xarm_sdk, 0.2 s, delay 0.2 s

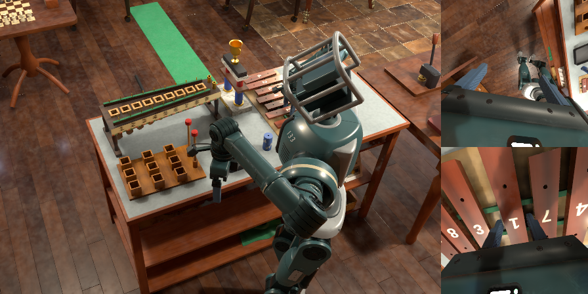R 163 -647 27, 0 0 -100, 62 -78 0, 50. L 292 297 511, 0 0 -100, 0 -100 0, 110. Base. Camera 113 1183 1577, 14 -69 -71, -97 -23 2
right.set_servo_cartesian([163.0, -647.1, 27.1, -179.8, -0.2, 38.4])
right.set_gripper_position(385)
left.set_servo_cartesian([292.4, 296.5, 511.3, -180.0, 0.0, -0.1])
left.set_gripper_position(850)
base.move(0.0, 0.0, 0.0)

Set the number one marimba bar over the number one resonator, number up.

right.set_servo_cartesian([163.2, -647.4, 25.9, -180.0, -0.3, 38.5])
right.set_gripper_position(238)
left.set_servo_cartesian([292.1, 296.6, 511.2, -180.0, 0.0, -0.1])
base.move(0.2, 0.1, 0.0)
